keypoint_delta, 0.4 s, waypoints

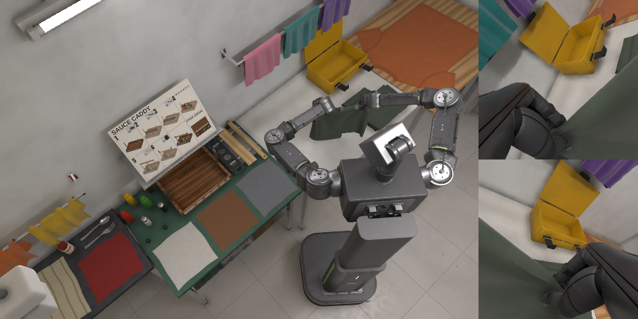R 466 1508 1091, 1 100 0, -4 0 100, 1, tips 15 27 104, 18 42 105, 3 40 107, -11 38 102, -23 40 92. L 265 1509 1084, 0 100 0, 4 0 -100, 3, tips 11 -26 104, 18 -42 106, 2 -41 107, -11 -40 103, -23 -73 92. Base. Camera 1821, -9 87 48, 99 10 0

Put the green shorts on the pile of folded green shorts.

R500500500500499505500499496t504542474i496474485m502486491r500500500l500501500 L500500500499499505500499496t507458475i496526485m503514490r501502499l500499500 B526423541
